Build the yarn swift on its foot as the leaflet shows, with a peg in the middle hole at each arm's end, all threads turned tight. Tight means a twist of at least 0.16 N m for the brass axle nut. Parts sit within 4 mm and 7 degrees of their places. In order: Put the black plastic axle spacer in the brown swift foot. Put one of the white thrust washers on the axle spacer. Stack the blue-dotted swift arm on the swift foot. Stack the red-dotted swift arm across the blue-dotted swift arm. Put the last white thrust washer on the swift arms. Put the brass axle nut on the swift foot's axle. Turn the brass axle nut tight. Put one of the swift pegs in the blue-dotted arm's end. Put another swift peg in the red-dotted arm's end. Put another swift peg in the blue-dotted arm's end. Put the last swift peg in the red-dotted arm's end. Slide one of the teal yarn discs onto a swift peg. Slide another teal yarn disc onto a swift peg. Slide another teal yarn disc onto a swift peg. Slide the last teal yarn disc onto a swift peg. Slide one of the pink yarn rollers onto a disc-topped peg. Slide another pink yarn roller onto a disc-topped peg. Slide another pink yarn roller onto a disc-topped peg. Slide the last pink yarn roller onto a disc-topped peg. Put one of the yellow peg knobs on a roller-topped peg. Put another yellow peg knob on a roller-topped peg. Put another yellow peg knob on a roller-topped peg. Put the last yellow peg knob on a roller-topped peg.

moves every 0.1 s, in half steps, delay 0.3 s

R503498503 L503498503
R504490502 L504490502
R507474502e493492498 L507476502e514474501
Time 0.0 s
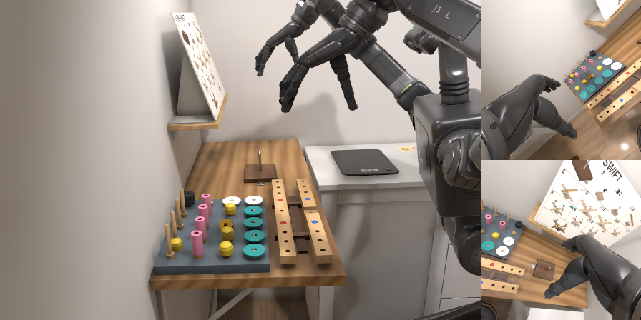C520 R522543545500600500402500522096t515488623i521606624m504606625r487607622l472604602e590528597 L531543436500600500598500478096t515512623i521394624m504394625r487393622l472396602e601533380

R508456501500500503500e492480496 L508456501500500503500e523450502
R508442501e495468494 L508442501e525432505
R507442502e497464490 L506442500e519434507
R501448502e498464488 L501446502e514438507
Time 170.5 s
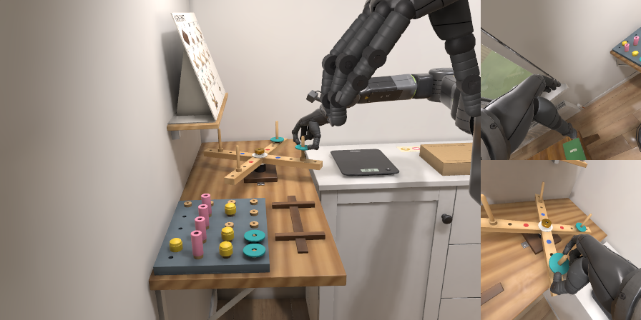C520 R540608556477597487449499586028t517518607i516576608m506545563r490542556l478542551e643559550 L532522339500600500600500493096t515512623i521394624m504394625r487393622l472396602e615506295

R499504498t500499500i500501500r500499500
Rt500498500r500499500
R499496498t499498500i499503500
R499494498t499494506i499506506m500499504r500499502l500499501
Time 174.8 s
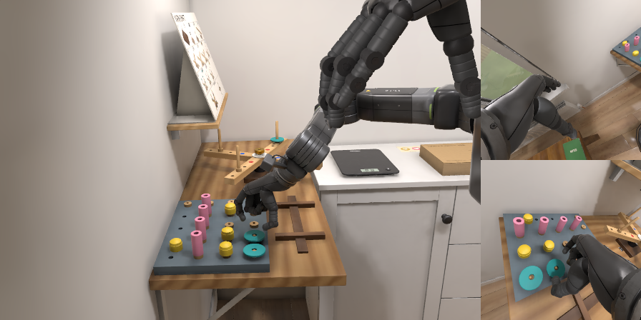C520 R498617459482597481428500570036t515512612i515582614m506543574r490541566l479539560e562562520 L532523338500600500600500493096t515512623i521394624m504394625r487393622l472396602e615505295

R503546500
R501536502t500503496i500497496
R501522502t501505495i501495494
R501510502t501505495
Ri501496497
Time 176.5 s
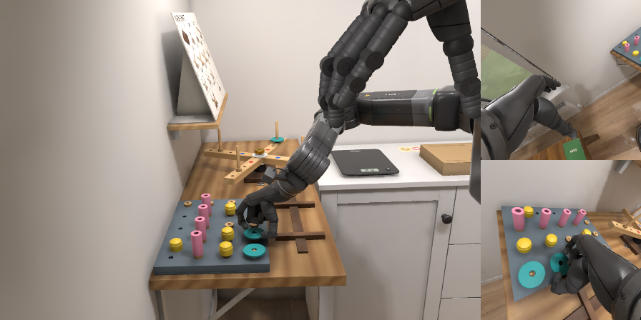C520 R499623459482597482429500570027t516518607i516577608m506543569r490540561l479539555e562565520 L532523338500600500600500493096t515512623i521394624m504394625r487393622l472396602e615505295

R490446603500516500500m500500497l500501498
R489452607500518500500m500501498r499501498
R487456608500518500500
R489460607500520500500
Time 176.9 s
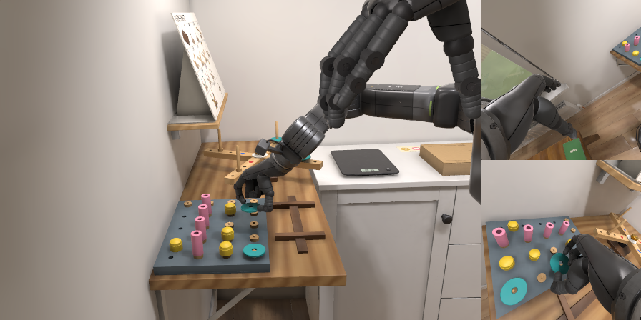C520 R497609473481597483435500576027t516519607i516577608m506544565r491541558l479540553e569558528 L532523338500600500600500493096t515512623i521394624m504394625r487393622l472396602e615505295

R488462610500520500500
R488462610500520500500
R487464608501520502500e532486522
R487464608501520502500e530486519
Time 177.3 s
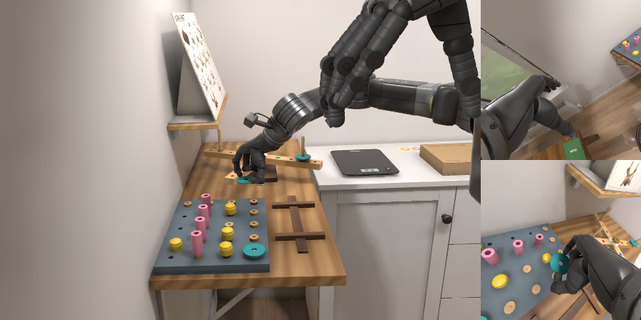C520 R495602492479597485443500582027t516519607i516577608m506544564r490542556l478541552e576556534 L532523338500600500600500493096t515512623i521394624m504394625r487393622l472396602e615505295

R488468610500518500500e527486516
R489468607500516500500
R489476598501512502500
R492484583501510502500
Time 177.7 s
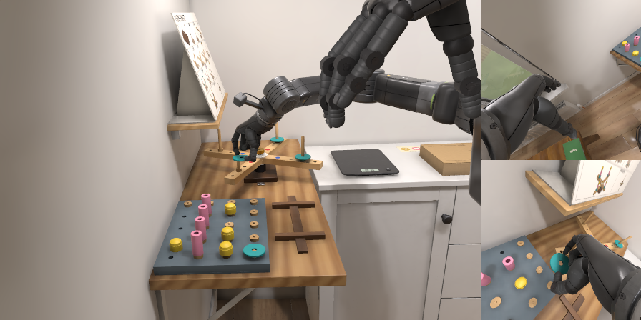C520 R492595514477597488455500589027t516519607i516577608m506544564r490542556l478541551e582553539 L532523338500600500600500493096t515512623i521394624m504394625r487393622l472396602e615506295

R494496560
R496506538502504499500
R497508518
hold
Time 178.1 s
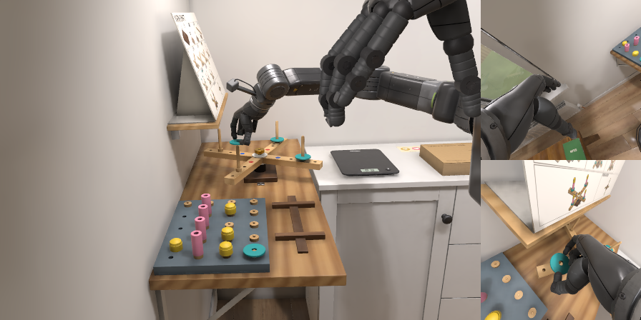C520 R490590535476597490464500593027t516519607i516577608m506544564r490542556l478541551e586552541 L532522339500600500600500493096t515512623i521394624m504394625r487393622l472396602e615506295

hold
hold
hold
hold
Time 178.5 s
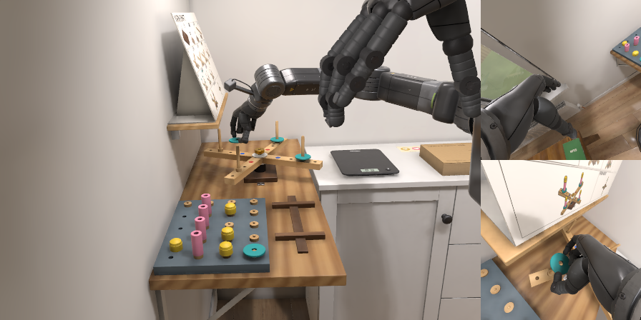C520 R489592539476597491465500594027t516519607i516577608m506544564r490542556l478541551e586552541 L532523338500600500600500493096t515512623i521394624m504394625r487393622l472396602e615506295

R500498497
hold
R500498497
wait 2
R500504497
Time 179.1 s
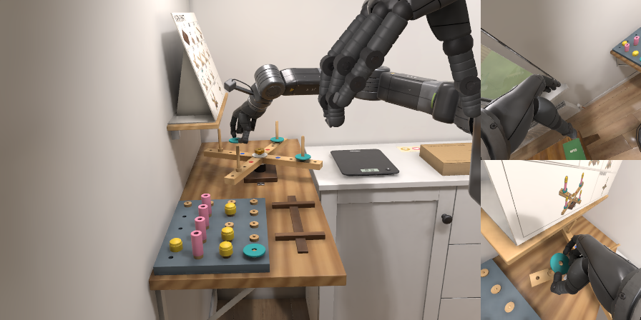C520 R489591538476597491465500594027t516519607i516577608m506544564r490542556l478541551e586552541 L532523338500600500600500493096t515512623i521394624m504394625r487393622l472396602e615506295

R500512497
R500520497
R502526499
R500528500
R501528502
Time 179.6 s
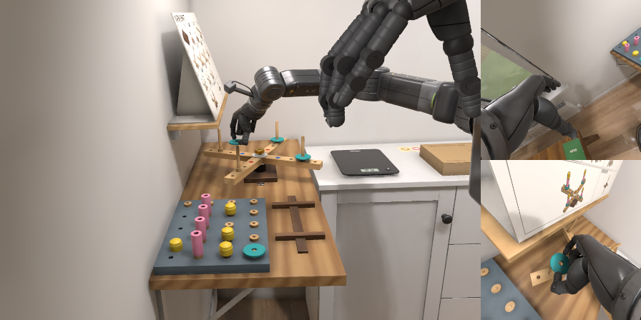C520 R489594538476597491465500594027t516519607i516577608m506544564r490542556l478541551e586553541 L532523338500600500600500493096t515512623i521394624m504394625r487393622l472396602e615506295

R500516500
R502506499498500501500
hold
hold
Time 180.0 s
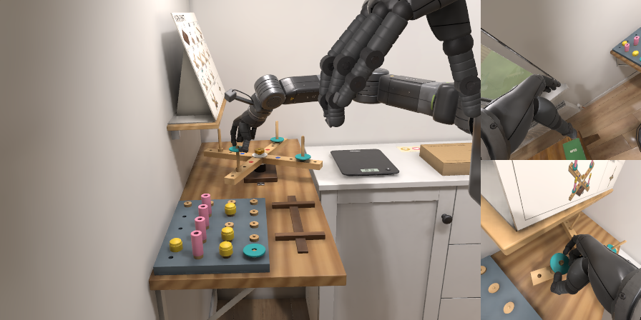C520 R489599538476597491465500594027t516519607i516577608m506544564r490542556l478541551e586555541 L532523339500600500600500493096t515512623i521394624m504394625r487393622l472396602e615506295

Rt499506499m500501499r500501499l500501499
R502508499
R500526500
R500544500
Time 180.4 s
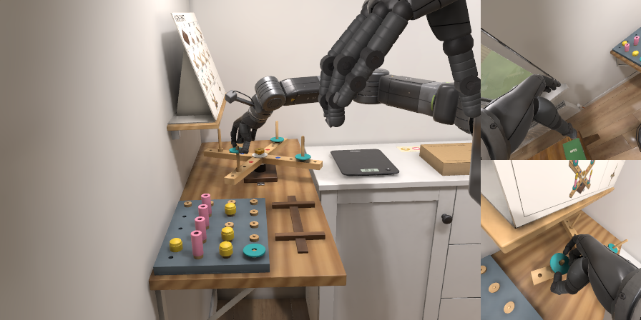C520 R489599538476597491465500594027t516519607i516577608m506545564r490542556l478541551e586555541 L532522338500600500600500493096t515512623i521394624m504394625r487393622l472396602e615506295

R500552500
R502550499
R502540499
R512526495
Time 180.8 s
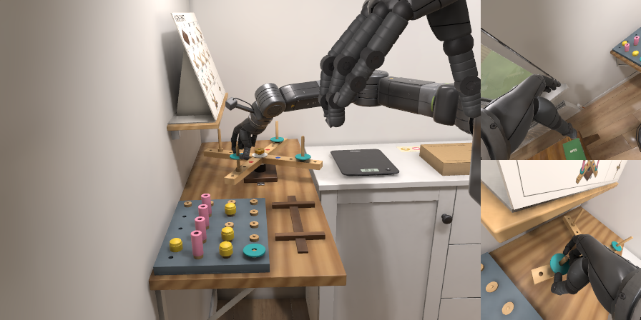C520 R489607538476597491465500594028t515518607i516577608m506545563r490543556l478542551e586558541 L532523338500600500600500493096t515512623i521394624m504394625r487393622l472396602e615506295

R531512487
R553502482500498500500
R565498481
R569498486500496500500
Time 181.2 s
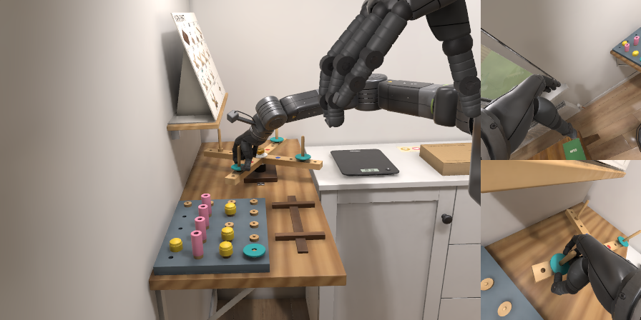C520 R491613537476597491465500594028t515518607i516577608m506545563r490543556l478542551e587560542 L532523339500600500600500493096t515512623i521394624m504394625r487393622l472396602e615506295

R569498491
R570498499500496500500
R569498504
R569498510
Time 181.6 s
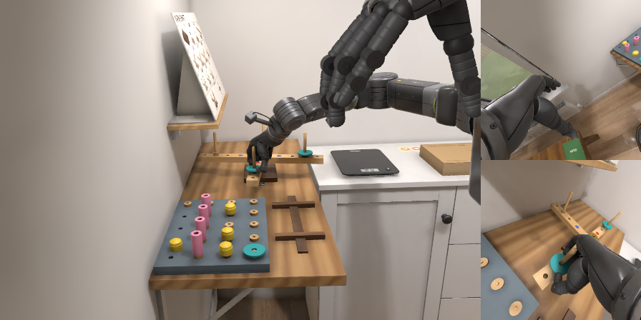C520 R503613534475596490463500593028t515518607i516577608m506545563r490543556l478542551e595560546 L532522338500600500600500493096t515512623i521394624m504394625r487393622l472396602e615506295

R567498517499496498500
R566500522
R563500528
R560500533502498499500
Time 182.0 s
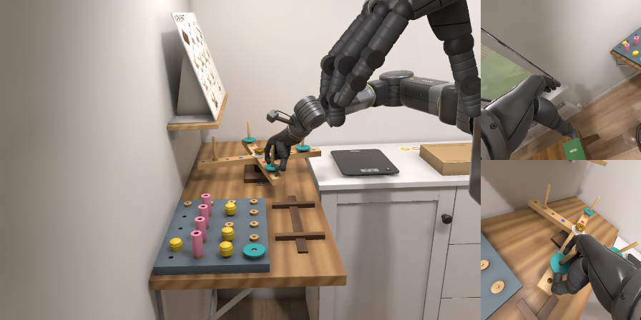C520 R516613535475596490462500593028t515518607i516577608m506545563r490543556l478542551e608559550 L532522339500600500600500493096t515512623i521394624m504394625r487393622l472396602e615506295

R556498539502496499500
R552498545500496500500
R546498548
R540500547500498500500
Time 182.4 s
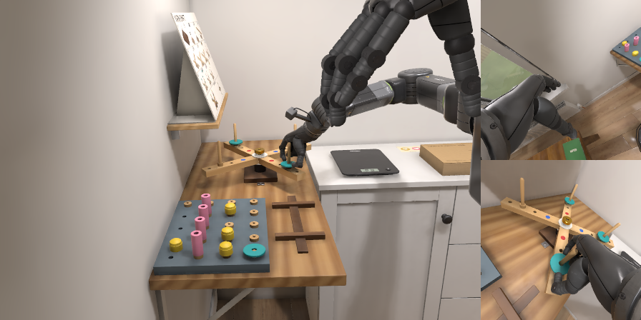C520 R530613542476597490460500591028t515518607i516577608m506545563r490543556l478542551e626559552 L532522339500600500600500493096t515512623i521394624m504394625r487393622l472396602e615506295

R533500545500498500500
R523500536
R515498527
R507498515
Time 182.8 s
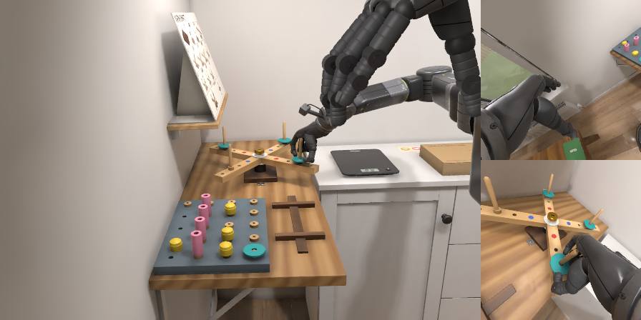C520 R538613551476597489458500591028t515518607i516577608m506545563r490543556l478542551e635558551 L532522339500600500600500493096t515512623i521394624m504394625r487393622l472396602e615506295

hold
hold
hold
hold
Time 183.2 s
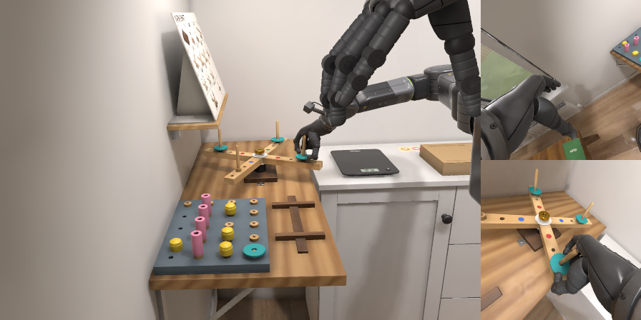C520 R541613556476596489458500591028t515519607i516577608m506545563r490543556l478542551e641557550 L532522339500600500600500493096t515512623i521394624m504394625r487393622l472396602e615506295

hold
R497500500
R497500500500498500500
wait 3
R499498498t501503499i501496499
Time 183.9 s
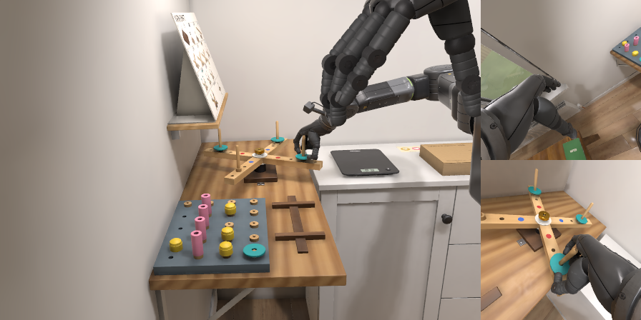C520 R540613556476596489457500590028t515518607i516577608m506545563r490543556l478542551e640557551 L532522339500600500600500493096t515512623i521394624m504394625r487393622l472396602e615506295

R499496498t500501500i500499500
Rt500499500i500501500
R497496500t499498500i499502500
R497496500t499497501i499503502e500508503
R499490498t499494505i499505506m500499505r500499502l500499501
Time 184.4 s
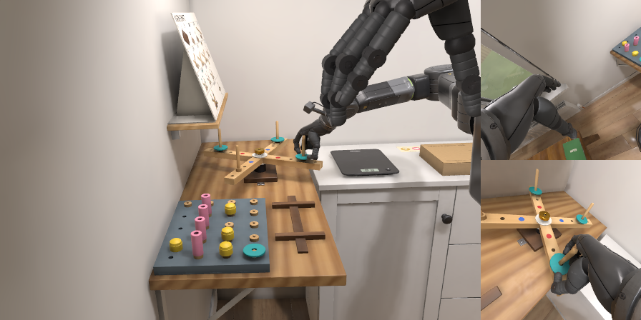C520 R540613556476596489457500590028t516518607i516577608m506545563r490543556l478542551e641557550 L532522339500600500600500493096t515512623i521394624m504394625r487393622l472396602e615506295

R499468498m500499506r500498506l501497503
R499442498m500500506r500499504l500498504
R497410500m500500506r500499507
R495396491m500499505l500500502
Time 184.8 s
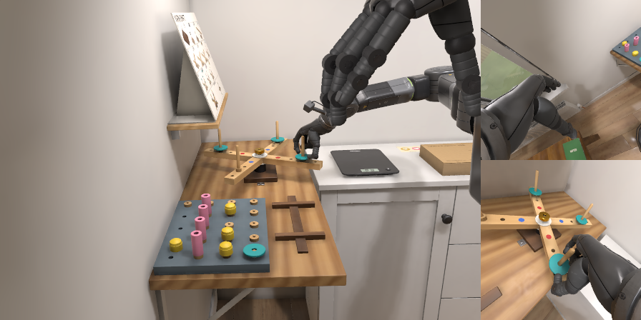C520 R540612556476596489457500590033t515515609i515580610m506545564r490542556l478542551e641558550 L532522339500600500600500493096t515512623i521394624m504394625r487393622l472396602e615506295

R482424455502498499500m500499504r500499505l501499505
R466464414500496497500r500500502
R454498387499492498500m500500501r500500501
R451510384500492500500
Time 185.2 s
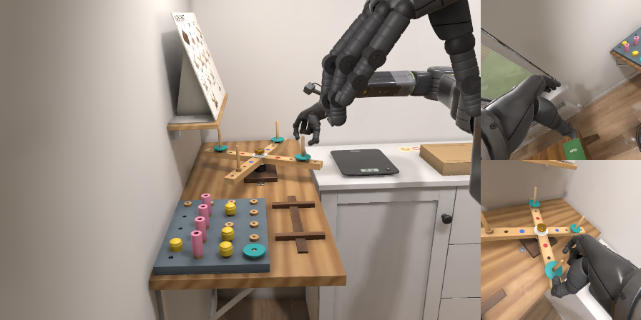C520 R540594555476596489457500590037t514512612i515583614m506544573r490540564l478540555e639557551 L532522339500600500600500493096t515512623i521394624m504394625r487393622l472396602e615506295

R453516383500490500500
R454516384500490500500
R454518384500488500500e403496491
R456520383500488500500e399494483
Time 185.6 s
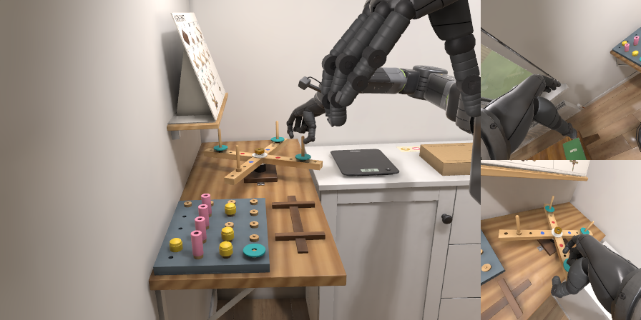C520 R532594534477597488453500588036t514512612i515583614m506544574r490540566l478539559e623557552 L532522339500600500600500493096t515512623i521394624m504394625r487393622l472396602e615506295

R455518386500488500500e394496474
R455520386499488498500e393500467
R455520386500488500500
R455518386500488500500
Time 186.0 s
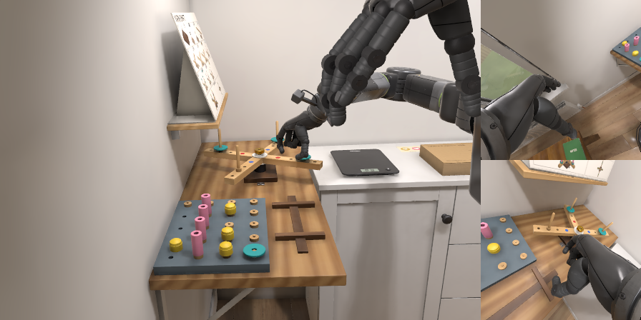C520 R524597513478597487447499585036t514512612i515583614m506544574r490540566l478539559e608556550 L532522339500600500600500493096t515512623i521394624m504394625r487393622l472396602e615505295

R457524384500486500500
R455522386498486501500
R457524387498488501500
R457524387500490500500
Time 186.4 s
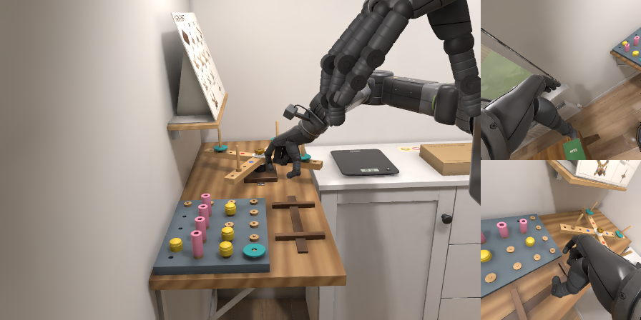C520 R514602488480597485439500579036t514512612i515583614m506544574r490540566l478539559e582557539 L532522338500600500600500493096t515512623i521394624m504394625r487393622l472396602e615506295

R458526389500490500500
R458530392500492500500
R463534400498492501500
R468536417498494501500
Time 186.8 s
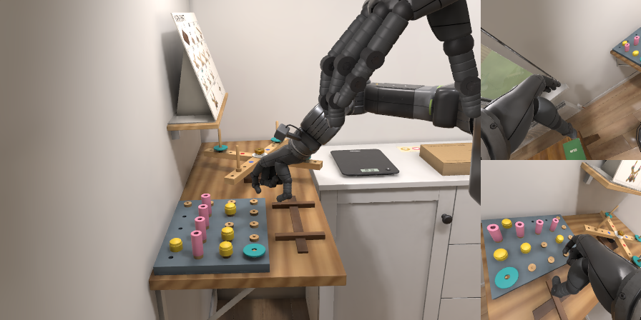C520 R507606468481597483434500575036t514512612i515583614m506544574r490540566l478539559e568560528 L532523338500600500600500493096t515512623i521394624m504394625r487393622l472396602e615506295

R480536446498496501500
R490532469
R497520490500498500500
hold
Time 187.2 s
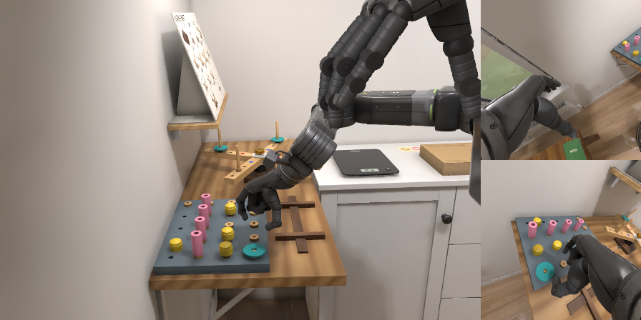C520 R499613448482597482430500571036t514512612i515583614m506544574r490540566l478539559e556563511 L532523338500600500600500493096t515512623i521394624m504394625r487393622l472396602e615506295

hold
hold
hold
hold
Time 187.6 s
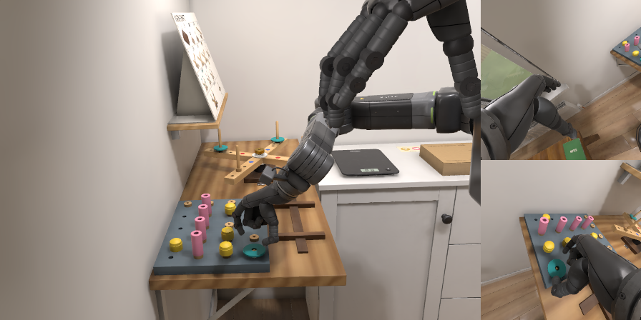C520 R498618443482597482429500570036t514512612i515583614m506544574r490540566l478539559e554566508 L532523338500600500600500493096t515512623i521394624m504394625r487393622l472396602e615506295

R503498503
R504498505
hold
R501498504
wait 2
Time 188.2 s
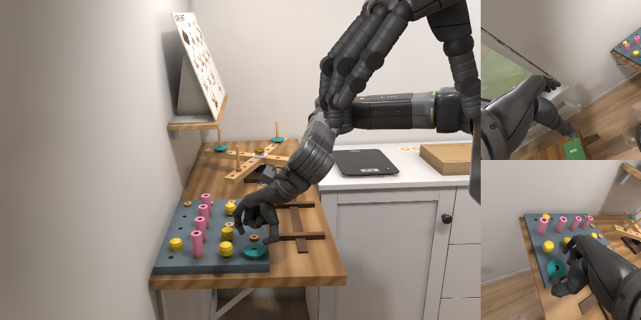C520 R498617444482597482429500570036t514512612i515583614m506544574r490540566l478539559e554566508 L532523338500600500600500493096t515512623i521394624m504394625r487393622l472396602e615506295

R504516502
R504536502498500501500
R504544502
R501536502t501503496i500497496
R501522502t501505495i501495494
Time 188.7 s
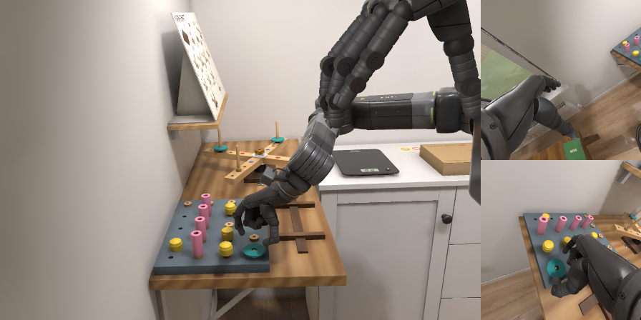C520 R498621444482597482429500570036t514512612i515583614m506544574r490540566l478539559e554567508 L532523338500600500600500493096t515512623i521394624m504394625r487393622l472396602e615506295

Rt501504495
Rt501504497i501496497
R501498502t501504499i501496499
Rt501505500i501495500
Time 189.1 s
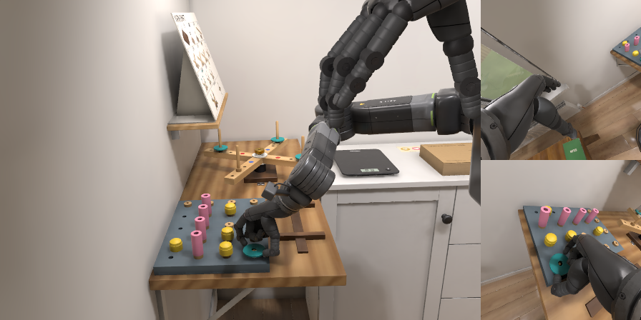C520 R498626444482597481429500570030t515516607i516578608m506544574r490540566l478539559e555570508 L532523338500600500600500493096t515512623i521394624m504394625r487393622l472396602e615506295

Rt500501500i500499500
Rt500504499i500496499m500500498r500500498l500500499
R500490503t500505498i500495498m500500497r500500497l501500497
R500472503t500507498i501493498m500500497
R499450514500502500500m500500497r500500497l501501497
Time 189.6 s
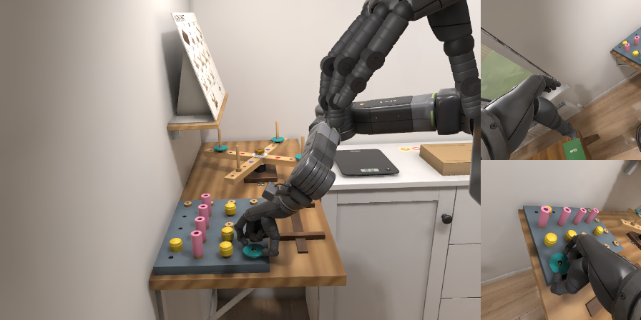C520 R498626444482597481429500570027t516518607i516576608m506544574r490540566l478539559e555570508 L532523338500600500600500493096t515512623i521394624m504394625r487393622l472396602e615506295

R499438535500504500500m500500497r500500497l501501498
R496434564500508500500m500500497l501501498
R494438589500510500500m500500497r500500497l500500498
R492448604500512500500
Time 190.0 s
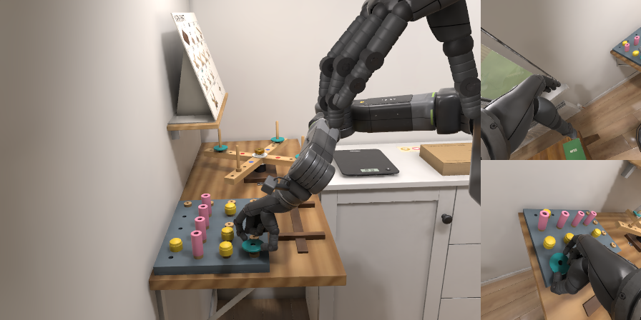C520 R498621444482597481429500571027t516519607i516577608m506544571r490540563l479539556e555568509 L532523338500600500600500493096t515512623i521394624m504394625r487393622l472396602e615506295

R491454610500514500500m500500497r500501497l500500498
R491460613500516500500
R491462613500518500500m500500497r500501498l500501498
R491464613500518500500
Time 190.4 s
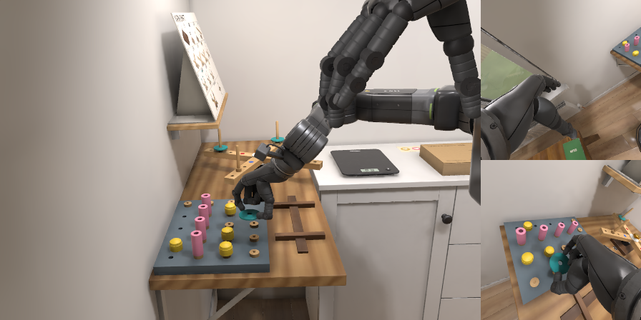C520 R497610460480597483434500575027t516519607i516577608m506544567r490540559l479540554e561561519 L532523338500600500600500493096t515512623i521394624m504394625r487393622l472396602e615506295

R491464613500518500500
R491466613500518500500m500501499r499501499l500501499
R491468613500518500500
R489468614501516502500e536484527
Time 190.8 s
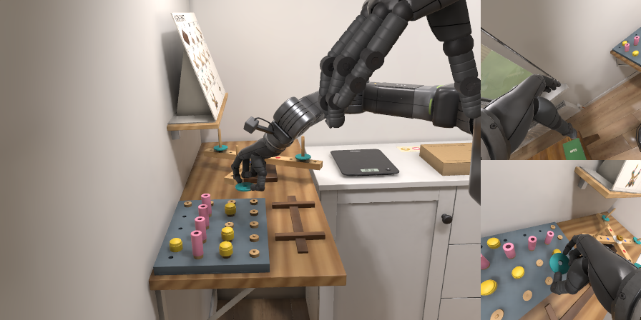C520 R494601485478596485444500583027t516519607i516577608m506544563r490541557l478541551e572557531 L532523338500600500600500493096t515512623i521394624m504394625r487393622l472396602e615506295

R489470614501516502500e538484526
R489472614502516499500
R491472613500514500500
R491476607500512500500
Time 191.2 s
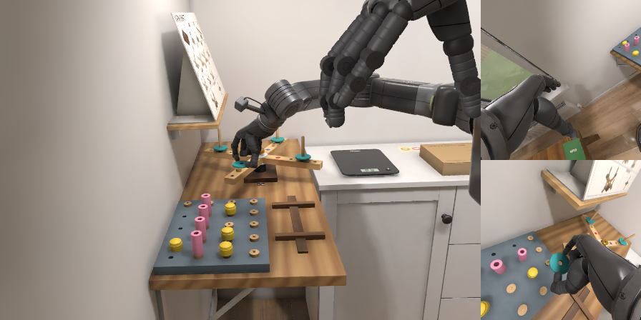C520 R492595507477596488454500589027t516519607i516577608m506545563r490542556l478542551e580555537 L532523338500600500600500493096t515512623i521394624m504394625r487393622l472396602e615506295

R492482599501510502500
R492492577501508502500
R496504554
R499508530
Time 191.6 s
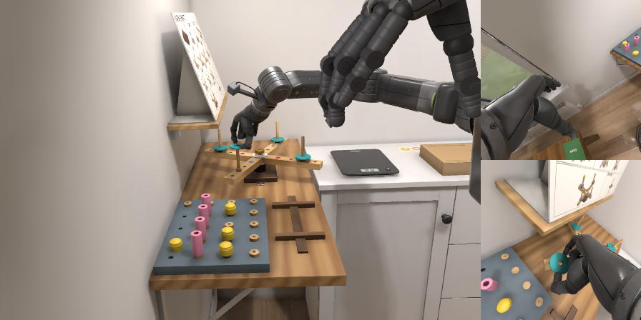C520 R490590529476597490462501593027t516519607i516577608m506545563r490542556l478542551e585553540 L532523338500600500600500493096t515512623i521394624m504394625r487393622l472396602e615506295

R499506511500502500500
R501500502
hold
hold
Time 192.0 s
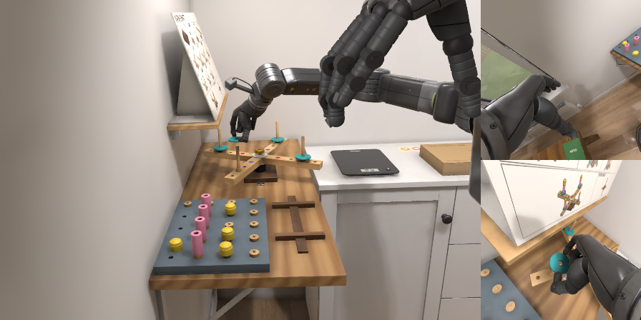C520 R489591539475596491465500594027t516519607i516577608m506545563r490542556l478542551e586554541 L532523339500600500600500493096t515512623i521394624m504394625r487393622l472396602e615506295

hold
hold
R500498497
R499498496
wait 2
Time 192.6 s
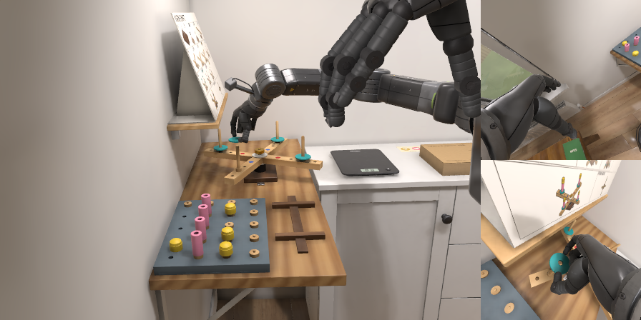C520 R489591539475596491465500594027t516519607i516577608m506545563r490542556l478542551e586554541 L532523338500600500600500493096t515512623i521394624m504394625r487393622l472396602e615506295

hold
R502506499
R503512497
R503522497
R502526499
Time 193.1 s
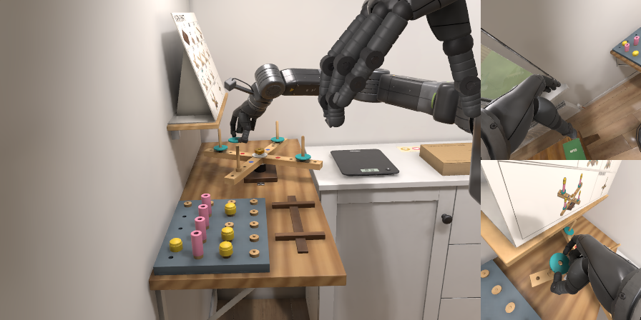C520 R489591539475596491465500594027t516519607i516577608m506545563r490542556l478542551e586554541 L532523338500600500600500493096t515512623i521394624m504394625r487393622l472396602e615506295

R502530499
R502526499
R502516499
hold
